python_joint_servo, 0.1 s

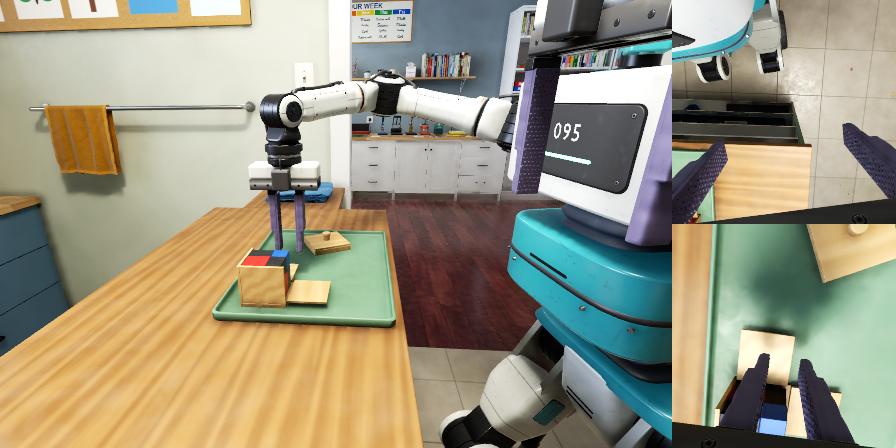R joints 107 38 -109 84 104 -84 -36, 527 -227 75, 0 0 -100, -98 19 0, 32. L joints 125 47 -75 124 -46 107 -93, 262 172 269, 0 0 -100, 0 100 0, 128. Torso joints 289. Base. Camera 492 442 350, -9 -94 -33, -100 9 -1
right.servo_j([1.868, 0.669, -1.896, 1.474, 1.820, -1.458, -0.630])
right.gripper.move(0.032)
left.servo_j([2.174, 0.816, -1.311, 2.158, -0.806, 1.868, -1.621])
left.gripper.move(0.128)
torso.move(0.289)
base.move(0.000, 0.000, 0.000)

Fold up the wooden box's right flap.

right.servo_j([1.847, 0.704, -1.911, 1.415, 1.807, -1.448, -0.727])
left.servo_j([2.175, 0.815, -1.310, 2.156, -0.805, 1.869, -1.621])
